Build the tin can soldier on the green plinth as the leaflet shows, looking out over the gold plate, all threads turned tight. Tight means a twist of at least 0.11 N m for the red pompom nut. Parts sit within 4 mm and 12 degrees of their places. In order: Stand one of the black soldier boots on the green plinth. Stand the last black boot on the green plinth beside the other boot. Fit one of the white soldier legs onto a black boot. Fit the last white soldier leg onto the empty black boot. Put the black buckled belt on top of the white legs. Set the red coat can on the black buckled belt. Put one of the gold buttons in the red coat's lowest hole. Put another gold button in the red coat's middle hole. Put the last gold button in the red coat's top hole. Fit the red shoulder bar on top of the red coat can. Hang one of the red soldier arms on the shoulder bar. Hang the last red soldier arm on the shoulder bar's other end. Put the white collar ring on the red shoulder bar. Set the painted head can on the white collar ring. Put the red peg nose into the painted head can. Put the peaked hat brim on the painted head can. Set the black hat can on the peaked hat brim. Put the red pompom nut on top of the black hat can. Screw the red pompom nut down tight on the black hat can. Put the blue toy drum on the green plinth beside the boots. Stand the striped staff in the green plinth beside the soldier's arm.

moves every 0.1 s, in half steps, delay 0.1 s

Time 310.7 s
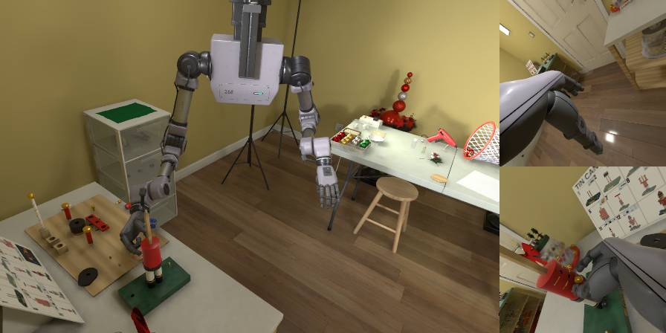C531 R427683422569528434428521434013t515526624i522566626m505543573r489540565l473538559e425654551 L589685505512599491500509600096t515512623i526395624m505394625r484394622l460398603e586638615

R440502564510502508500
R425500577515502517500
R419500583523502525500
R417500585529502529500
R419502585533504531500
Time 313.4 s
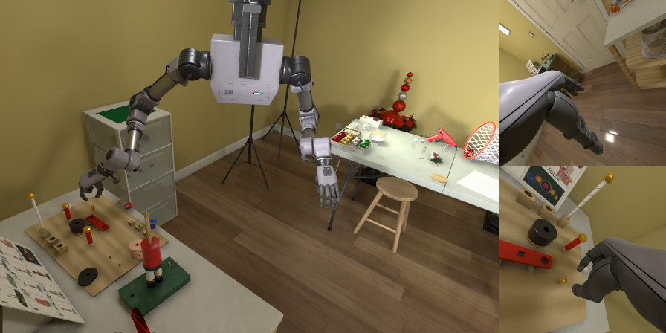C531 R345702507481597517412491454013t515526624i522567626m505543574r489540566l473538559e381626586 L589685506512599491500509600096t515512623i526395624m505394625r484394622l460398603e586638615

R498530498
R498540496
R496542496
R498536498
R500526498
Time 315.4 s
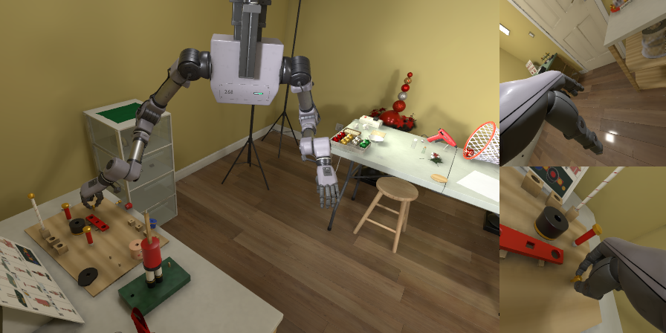C531 R344713506481597517412491454002t514533624i521556625m505543571r489540563l473538557e390636583 L589685506512599491500509600096t515512623i526395624m505394625r484394622l460398603e586638615

Rm500500497l500500498
Rt503509498m500500497r500500497l500500498
hold
R500496500m500500497r500501497l500501498
R500480500
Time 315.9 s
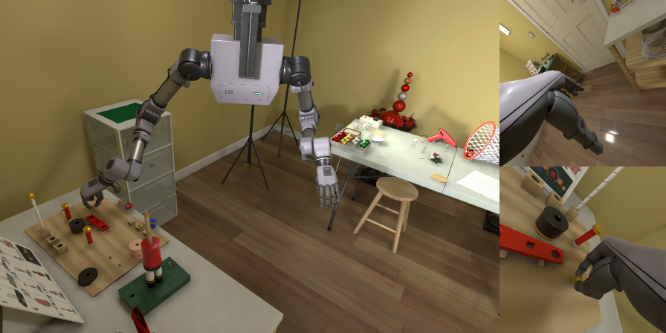C531 R344713506481597517412491454002t514533624i521556626m505544567r488541559l473538554e390635583 L589685506512599491500509600096t515512623i526395624m505394625r484394622l460398603e586638615

R504464496498498500500m500500497r500501498l500501498
R527468477490498492500
R552482456481498479500m500501498r500501499l500501498
R570486438473498473500
R574482432469496469500
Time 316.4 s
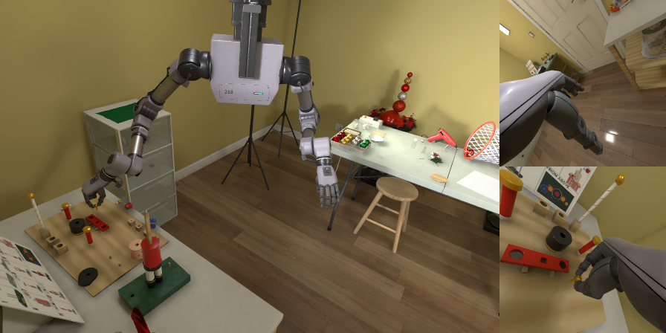C531 R354706497492600504412495453002t514533624i521556626m505544563r488542556l472540551e387632584 L589685506512599491500509600096t515512623i526395624m505394625r484394622l460398603e586638615

R579480427467496467500
R581476423465496465500
R585474417463496463500
R581474419463496463500
R579474419463496463500
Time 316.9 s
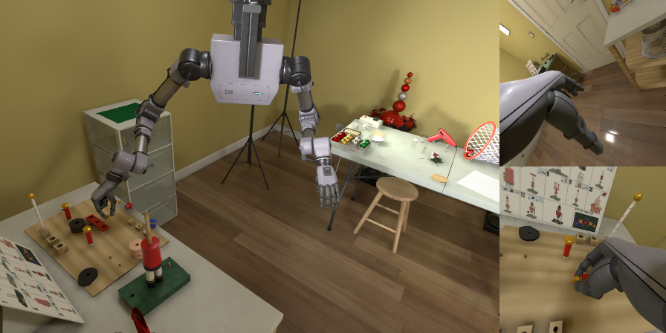C531 R377700474525593472414508450002t514533624i521556626m505545563r488542556l472540551e390636581 L589685506512599491500509600096t515512623i526395624m505394625r484394622l460398603e586638615

R581472419463494465500
R581472417463494465500
R579472417463496463500
R579470417465496465500
R579468417465496465500
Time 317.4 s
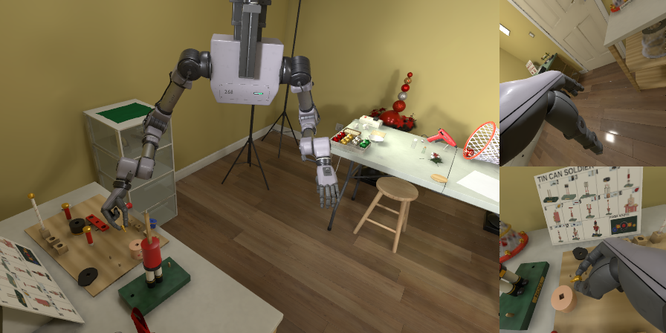C531 R400691451554566447421517441002t514533624i521556626m505545563r488542556l472540551e403646572 L589685506512599491500509600096t515512623i526395624m505394625r484394622l460398603e585638615

R579468415465496465500
R573466418467496469500
R567466424471498471500
R556470436477498477500
R542482453484498485500
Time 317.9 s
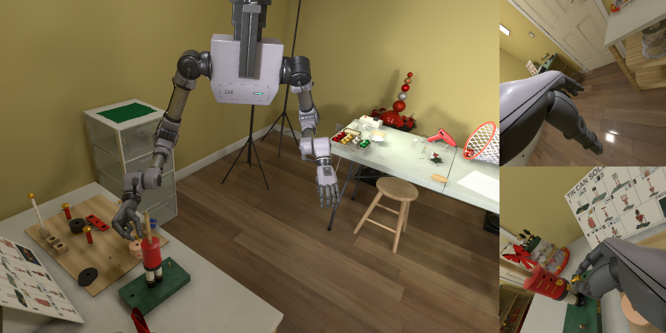C531 R420681429569531435428521434002t514533624i521556626m505545563r488542556l472540551e418653558 L589685505512599491500509600096t515512623i526395624m505394625r484394622l460398603e585638615

R529490471
R514496486498500498500
hold
hold
hold
R502500498500502500500
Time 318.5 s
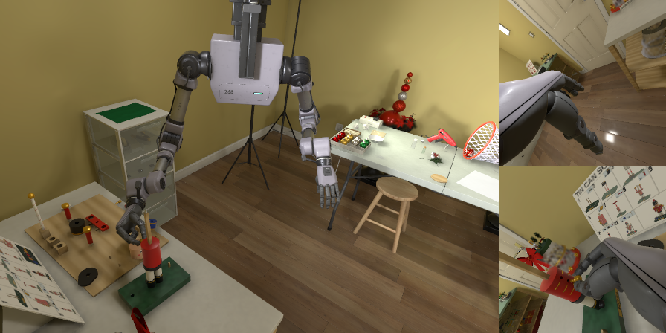C531 R424679425571526434429521433002t514533624i521556626m505545563r488542556l472540551e421653554 L589685506512599491500509600096t515512623i526395624m505394625r484394622l460398603e586638615

R502500496500504500500
R502498496t504509497r500501499l500501500
hold
hold
hold
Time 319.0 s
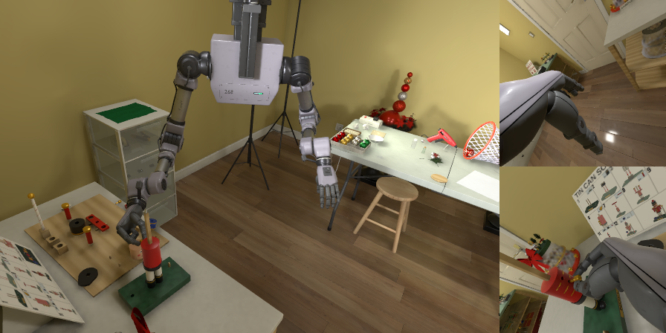C531 R424679424569526433428521434002t516533624i521556626m505545563r488543556l472541551e422654553 L589685506512599491500509600096t515512623i526395624m505394625r484394622l460398603e586638615

R500500498500502500500
R502498496
R504498494502502502500
R506500494
R506502496500500500500
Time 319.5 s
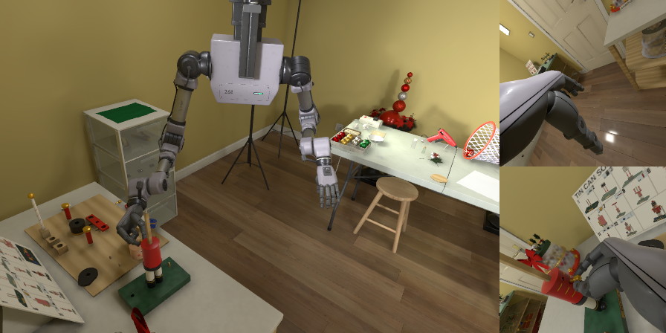C531 R425678423568527432427521435002t516533624i521556626m505545563r488543555l472541551e424654552 L589685506512599491500509600096t515512623i526395624m505394625r484394622l460398603e586638615

R506502496
R504500496
R504500496t501509498
hold
hold
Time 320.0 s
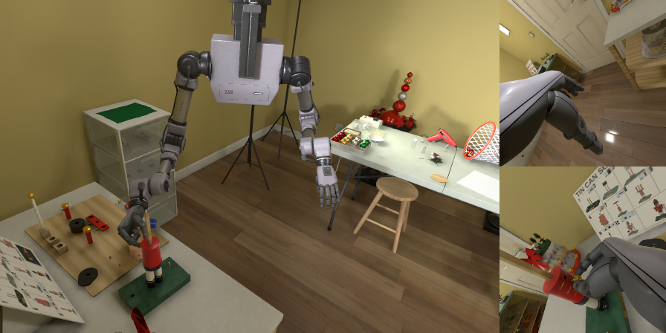C531 R426679422568527432427521435002t516533624i521556626m505545563r488543555l472541551e425654552 L589685506512599491500509600096t515512623i526395624m505394625r484394622l460398603e586638615

R500500498
hold
hold
R502500498t502508498i499493498r500500501
R506500496l500499501
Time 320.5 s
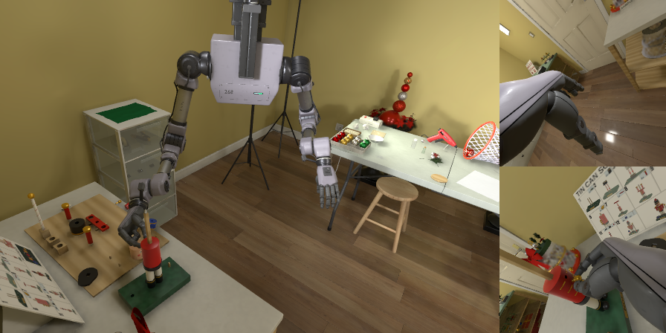C531 R426679422568527432427521435002t515533624i521556626m505545563r488543555l472541551e425654551 L589685506512599491500509600096t515512623i526395624m505394625r484394622l460398603e586638615

R508500494t502507498m500500501r500499501
R506500494r500499501
R504500496i499493497m500500502r500499501l500500501
R504500496
Rr500500501
